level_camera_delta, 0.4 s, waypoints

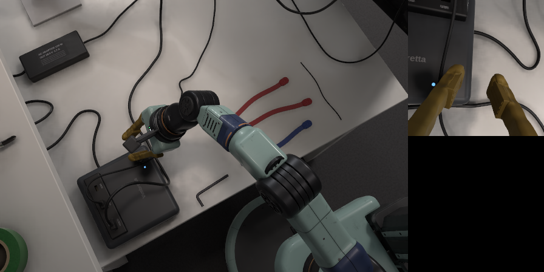R -137 814 195, -61 78 -12, -32 -11 94, 29. Camera 895, 1 97 26, 100 -1 0

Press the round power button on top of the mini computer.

R500492500
